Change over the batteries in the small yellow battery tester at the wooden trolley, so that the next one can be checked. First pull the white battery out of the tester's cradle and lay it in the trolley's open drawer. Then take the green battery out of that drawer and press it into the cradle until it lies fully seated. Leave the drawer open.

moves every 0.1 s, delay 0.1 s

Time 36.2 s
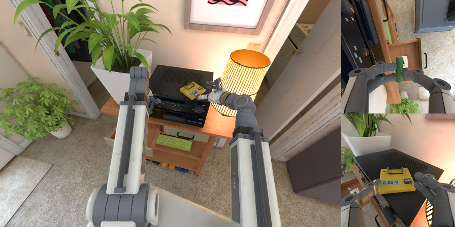C549 R541613391454534582584487552069t500456645i512543646m488542646e564597317 L470638377501599512449511415007t500514629i512490632m488490630e469588347

L518456495507529503500
L518457495507528504500
L519460496507528505500
L521463499506529505500
L524470506504530505500
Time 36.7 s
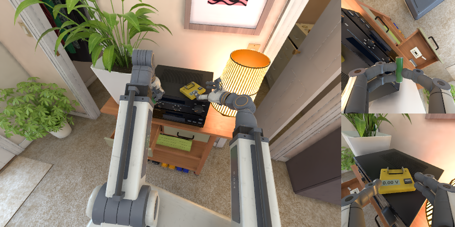C549 R541613391454534582584487552069t500456645i512543646m488542646e564597317 L480616375503597524413514453007t500514629i512490632m488490630e476571340

L528477513502530506500
L532487520500530506500
L535494524499529505500
L536499527498529505500
L536500528498529505500
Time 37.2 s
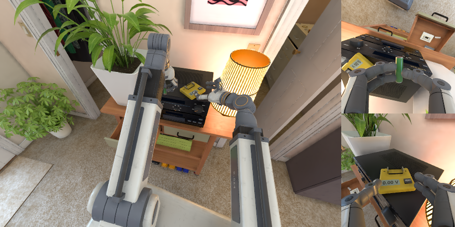C549 R541613391454534582584487552069t500456645i512543646m488542646e564597317 L496608385506597523400505505007t500514629i512490632m488490630e487562348

L536501529497529504500
L536501529497529503500i500506496
L536501529498529503500
L536501528498528502500
L532501525498525501500
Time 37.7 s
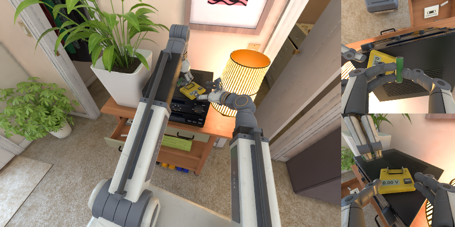C549 R539615391454534582584487552069t500456645i512543646m488542646e561599316 L513610400509599514417499555007t500514629i512490631m488490630e500562368

L528502522499522501500
L521507516500517501500
L514512510500512500500
L507514504500506500500
L502511501500502500500
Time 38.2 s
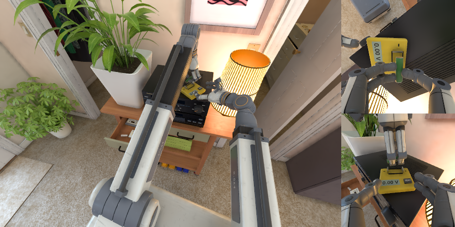C549 R539615391454534582584487552069t500456645i512543646m488542646e561599316 L524615409511599509438500579007t500514629i512490631m488490630e510563382

L500506499
hold
hold
hold
L502500498t500491495i500508494m500508496
L505502498t500490495i500509494
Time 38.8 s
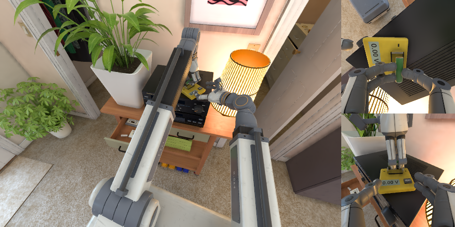C549 R539615391454534582584487552069t500456645i512543646m488542646e561599316 L525617410511599509439500579007t500514629i512490631m488490630e511566383

L505505498m500509496
L502507499t500493497i500507496m500506497
L499507499
L499504499
L499501498
